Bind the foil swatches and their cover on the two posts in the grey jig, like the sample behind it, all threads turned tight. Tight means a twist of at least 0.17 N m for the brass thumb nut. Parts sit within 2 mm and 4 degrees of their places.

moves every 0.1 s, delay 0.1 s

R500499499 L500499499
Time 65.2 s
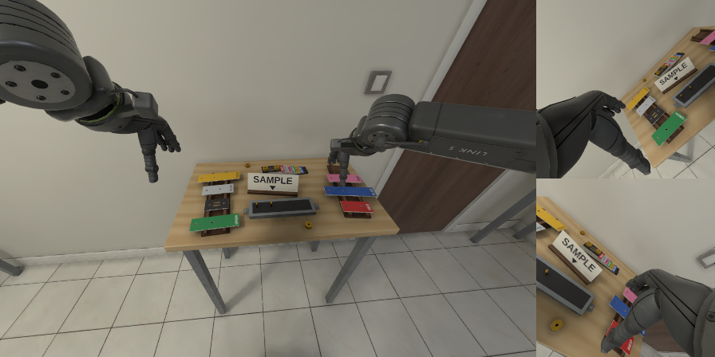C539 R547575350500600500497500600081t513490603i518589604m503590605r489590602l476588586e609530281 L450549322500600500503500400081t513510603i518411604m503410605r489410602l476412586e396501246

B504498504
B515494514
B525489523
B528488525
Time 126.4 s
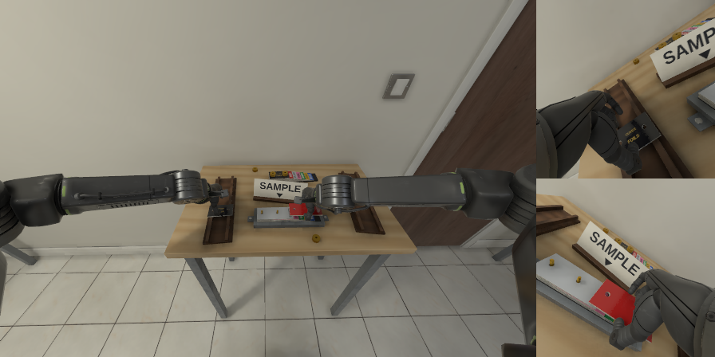C539 R526613347484599500501500600029t513511591i513568591m505538554r491534549l483532545e600547295 L459615353516599501510499400033t512492592i513429592m506463562r492466555l482468550e395549287

R440500502
R451502501
R468503500
hold
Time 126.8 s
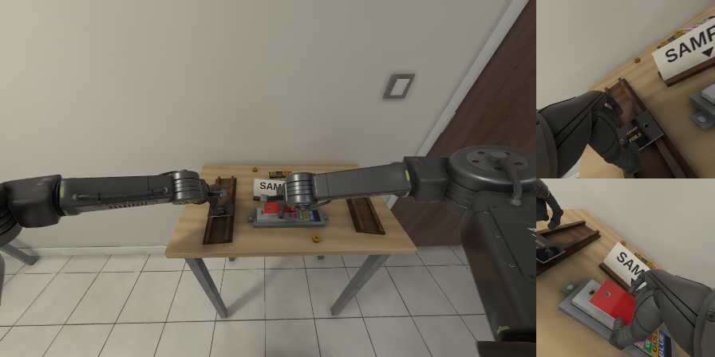C539 R505613348485599499498501600029t513511591i513568591m505538554r491534549l483532545e582547306 L459616353516599501510499400033t512492592i513429592m506463562r492466555l482468550e395549287

hold
hold
hold
hold
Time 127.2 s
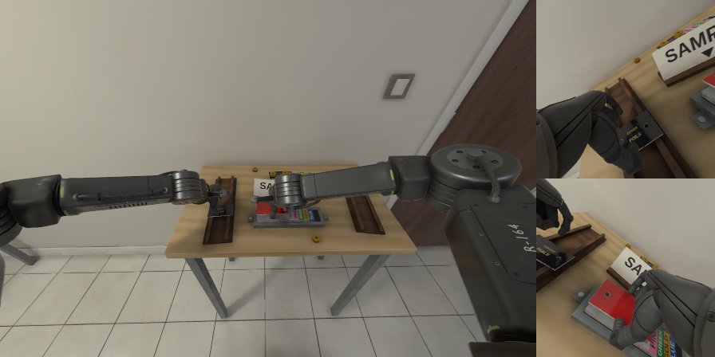C539 R502613348485599499498500600029t513511591i513568591m505538554r491534549l483532545e580548306 L459616353516599501510499400033t512492592i513429592m506463562r492466555l482468550e394549287

hold
hold
R502500499 L501499499
L502499499
R502500499
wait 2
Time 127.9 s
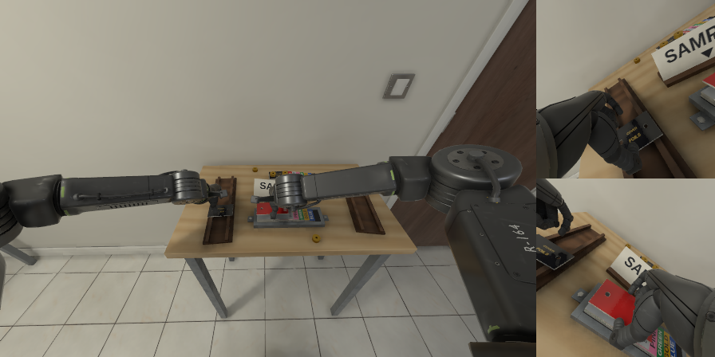C539 R502614348485599499498500600029t513511591i513568591m505538554r491534549l483532545e580548306 L459616353516599501510499400033t512492592i513429592m506463562r492466555l482468550e395549287

R501499499
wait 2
R501500499500500502500 L500500499
R501503500500500504500 L500503499
R501505500 L500505499
R501506499500500503500 L501507498
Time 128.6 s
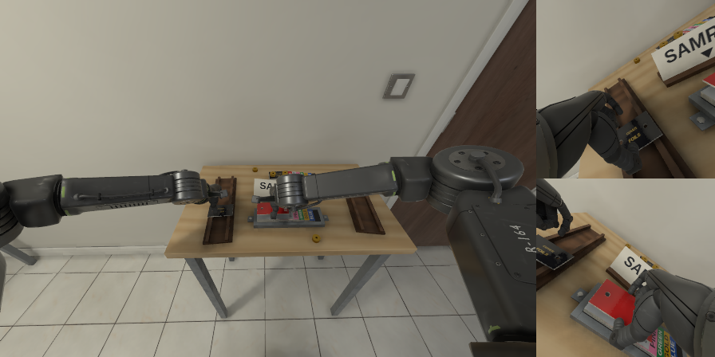C539 R502614348482598499498500600029t513511591i513568591m505538554r491534549l483532545e582549306 L459616353516599501510499400033t512492592i513429592m506463562r492466555l482468550e395550288

R500506499 L501507498501500501500
R500505499 L501507498
L500507499
R500502499 L500507499
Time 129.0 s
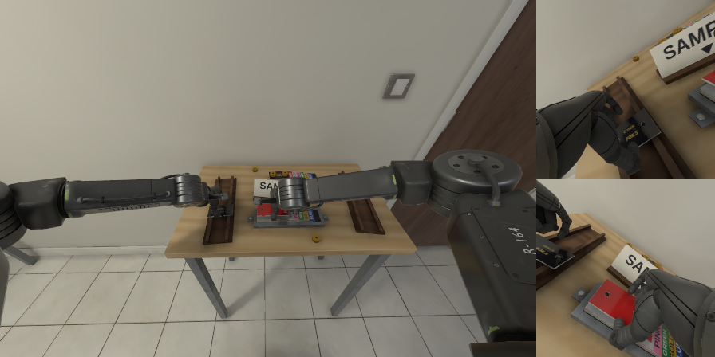C539 R502616348481598499498501600029t513511591i513568591m505538554r491534549l483532545e582550306 L459618353515599502510500400033t512492592i513429592m506463562r492466555l482468550e395551288

L500507499
R501501498 L501507498e503501503
R501501498 L501507499
R502501499 L501507499
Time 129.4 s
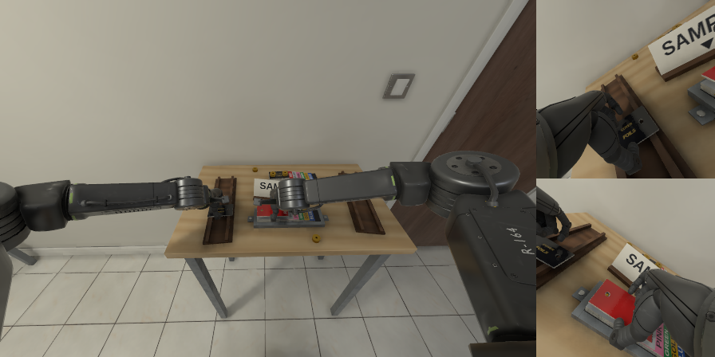C539 R502617348481598499498501600029t513511591i513568591m505538554r491534549l483532545e582551306 L459621353515599502510500400033t512492592i513429592m506463562r492466555l482468550e395552288

R501503499 L500506499
R500504500
R500506499
R500506499
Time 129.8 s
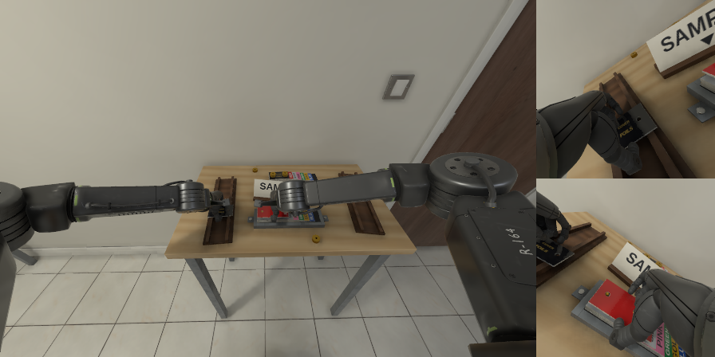C539 R502618348481598499498501600029t513511591i513568591m505538554r491534549l483532545e582552306 L459623353515599502510500400033t512492592i513429592m506463562r492466555l482468550e396553289

R500505499
hold
hold
hold
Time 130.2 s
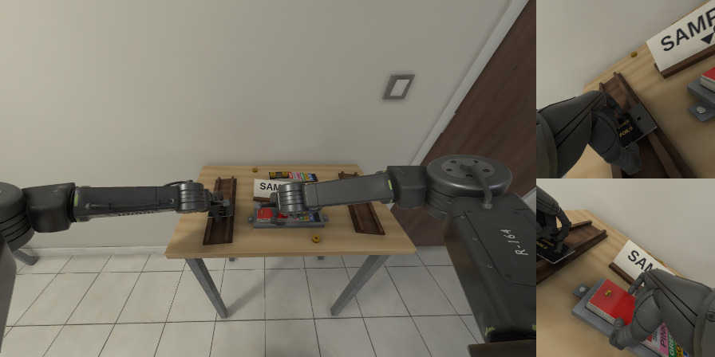C539 R502620348481598499498501600029t513511591i513568591m505538554r491534549l483532545e581553306 L459623353515599502510500400033t512492592i513429592m506463562r492466555l482468550e396553289

hold
Rt500502500i500497500l500500501 Lt501495498i500505499
Rt500501500i500499500l500500501
Rt500499500i500501500l500500499
Rt499498500i500502500l500500499 Lt500501501i500501500
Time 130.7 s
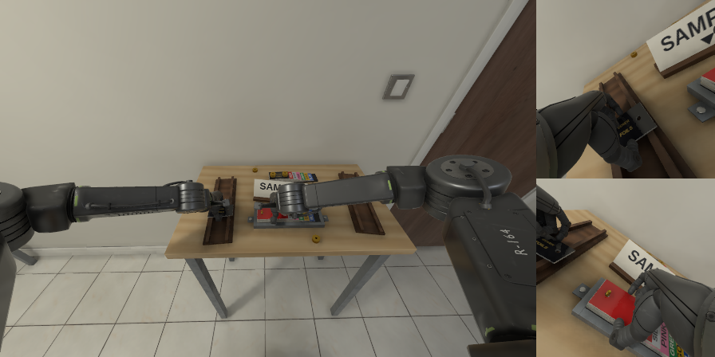C539 R502620348481598499498501600029t513511591i513568592m505538554r491535549l482532546e581553306 L459623353515599502510500400028t513488591i513432592m506463562r492466555l482468550e396553289

Rt500497500i500503501 Lt499499501i500503500m500500498r500500498l500499498
Rt500497501m500499503r500500502l500500502 Lm500500497l501500498
Rm500499506r500499504 Lt500494499i501506499r500500497l501500498
Rm500499506 Lm500500497l501500498
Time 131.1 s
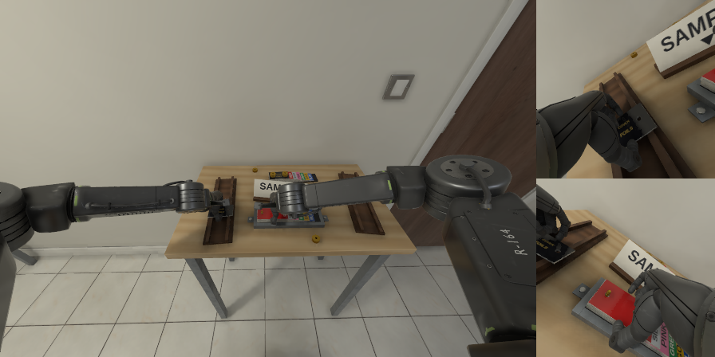C539 R502620348481598499498501600033t513508592i513570593m505537555r491534550l482532546e581553306 L459623353515599502510500400029t513489592i513432592m506463560r492466553l482467548e396553289

Rm500500505r500500504l500501503 Lm500500497r500500498
Rt500501500m500500503r500500502 Lr500500498l500500498
Rr500500502 Lm500500497r500500498
Rm500500501
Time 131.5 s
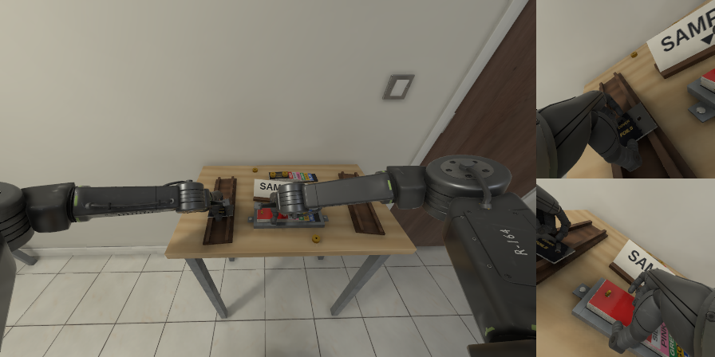C539 R502620348481598499498501600033t513509592i513570593m505537562r491534555l482533549e581553306 L459623353515599502510500400028t513489591i513432592m506463556r492466550l482467545e396553289

Ri499500500l501500501
Lm500499499r500499499l500499499
hold
Ll501501500
Li500505499l501501500
hold
Ll501500501
Li501505499
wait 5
R501495499
R502491498500499500500
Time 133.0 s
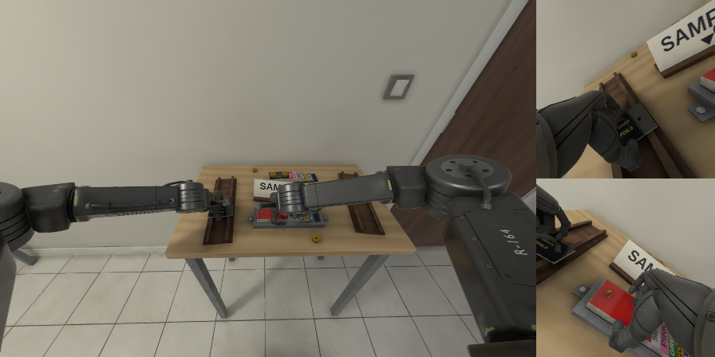C539 R502620348481598499498501600032t513509592i512570593m505537562r491534555l482532550e581553306 L459623353515599502510500400029t513489591i513432592m506462554r492465550l483468546e396553289

R512487493501496499500 L501496499
R523486487501492498500 L503492499
R537488479502487495500 L512485498500501500500
R547490473502482494500 L525479496
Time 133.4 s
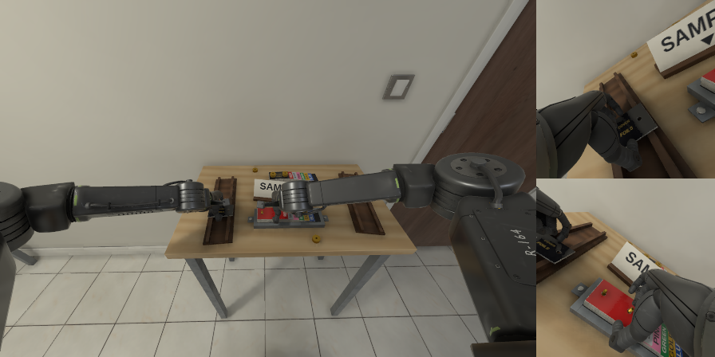C539 R505617347481598499494500600032t513509592i512570593m505537562r491534555l482533550e585551305 L459623353515599502510500400029t513488591i513432592m506462554r492465550l483468546e396553289

R554495469502479492500 L542477493500502500500
R556498468502478492500 L556478492500503500500e533489524
R555502468502477492500 L565484491500503500500e541491528
R551505469502477492500 L568488491500504500500e548492529
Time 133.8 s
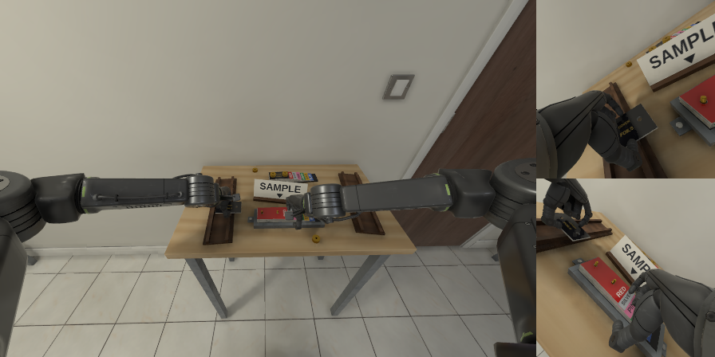C539 R520615339489599499475498597032t513509592i512570593m505537562r491534555l482533550e600548295 L469616352515599501508500400029t513488591i513432592m506462554r492465550l483468546e401550293

R543510474502478492500 L568492490
R533514479502481493500 L564494490500503500500
R520512486501487495500 L556498491500503500500
L545501493
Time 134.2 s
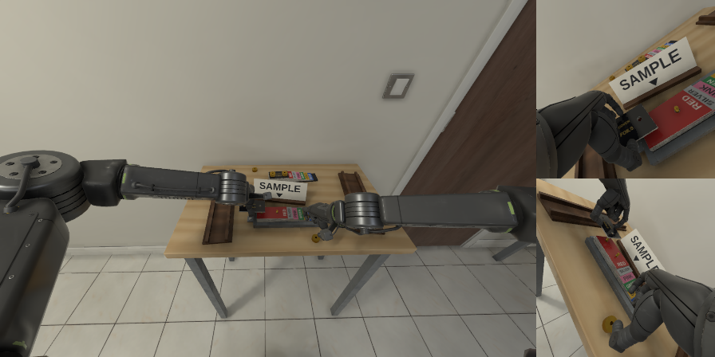C539 R535617330498600500451499587032t513509592i512570593m505537562r491534555l482533550e613548281 L492613349515599501504500400029t513488591i513432592m506462554r492465550l483468546e418548303

L529502495
hold
hold
hold
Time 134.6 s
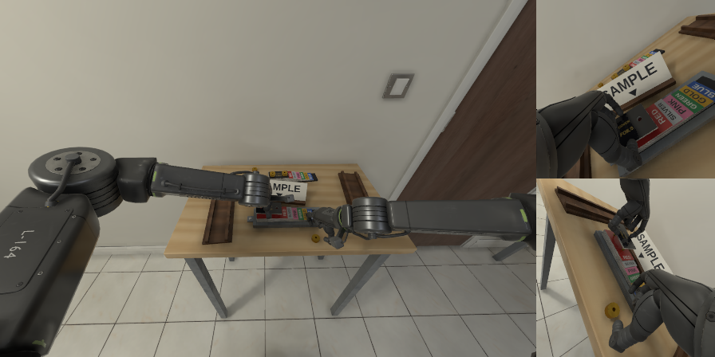C539 R537619329499600500448500585032t513509592i512570593m505537562r491534555l482533550e614548280 L501613348515599500503500400029t513488591i513432592m506462554r492465550l483468546e424549305

hold
R500500499 L499500499
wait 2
L498500499
R499499499
L498500499
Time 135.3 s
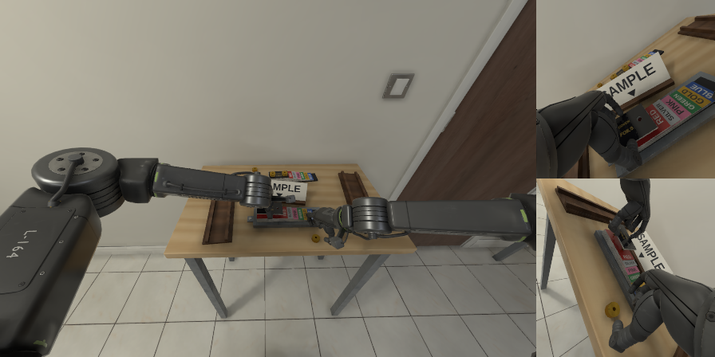C539 R537619329500600500448500585032t513509592i512570593m505537562r491534555l482533550e614548280 L501613348515599500503500400029t513488591i513432592m506462554r492465550l483468546e424549305

hold
hold
R499500499t501504499i501495499 L499500499500500498500e500499500
R499503499 L499501499501500496500
R499505499t500504499 L498502500501500494500
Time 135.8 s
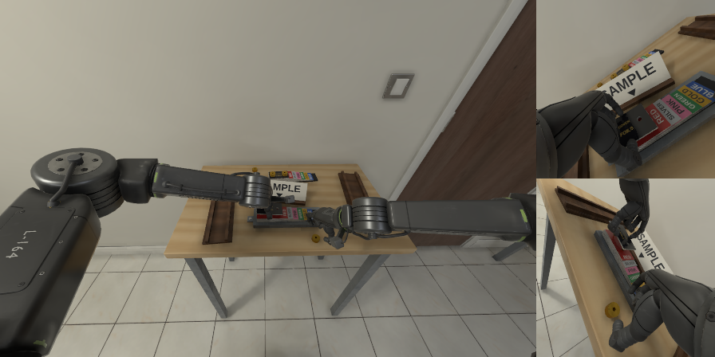C539 R537619329500600500448500585028t513511591i513567592m505537562r491534555l482533550e614548280 L501614348516599500503500400029t513488591i513432592m506462554r492465550l483468546e424549305

R499506499t500503499i500497500 L498503500501500493500
R498506498i500498499 L498503500500500494500
R498506498t500504499i500496499m500500498r500500498l500500498 L499505499
R499506498t499500500i500499500m500500501r501500500l500501500 L499505499
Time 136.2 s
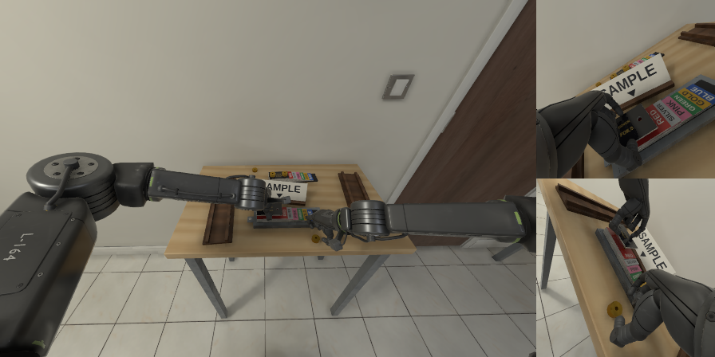C539 R537621329500600500448500585023t513515590i513564591m505537562r491534555l482533550e614549281 L501615348522597501503500400029t513488591i513432592m506462554r492465550l483468546e421551304

R499506499501500499500t500501500i500497500m500500499r500500499 L499504499
R499507499t500499500i500501500m500500501r500500501l500500501 L499503500
R499507499i500501500 L499502499
R499507499500500500500
